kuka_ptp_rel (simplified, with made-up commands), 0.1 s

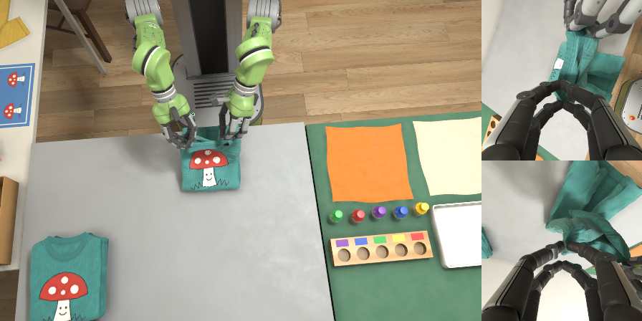R joints -9 -18 67 76 146 115 38, 570 -98 180, 50 16 -85, -39 92 -6, 0, tips 18 -1 147, 18 15 146, -18 6 147, -18 -4 147. L joints -13 -4 45 88 56 -125 76, 560 31 177, 42 -31 -85, -90 -29 -34, 0, tips 19 2 146, 18 -7 148, -18 -3 147, -18 9 146. Torso joints 695. Base. Camera 976 18 1179, -31 4 -95, 10 99 0

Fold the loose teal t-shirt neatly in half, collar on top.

R: PTP_REL {A1 -0.02, A2 -0.14, A3 0.08, A4 0.14, A5 -0.04, A6 0.05, A7 -0.01}
R: GRIP(0.2)
L: PTP_REL {A1 -0.02, A2 -0.11, A3 0.08, A4 0.12, A5 0.03, A6 -0.07, A7 0.06}
